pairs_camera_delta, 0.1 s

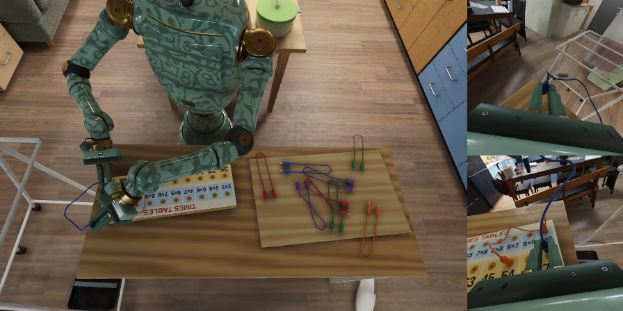R -441 100 929, 10 99 2, -99 10 -11, 13. L -383 193 750, -73 66 19, -57 -74 36, 12. Base. Camera 1849, 4 -46 -89

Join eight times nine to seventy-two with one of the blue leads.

R: position x=+0 y=-1 z=+2 rotation rx=-1.0 ry=+0.3 rz=-0.2 grip=-13 | L: position x=+0 y=+0 z=+0 grip=-12 | base forward=+0 left=+0 turn_left=+0.0
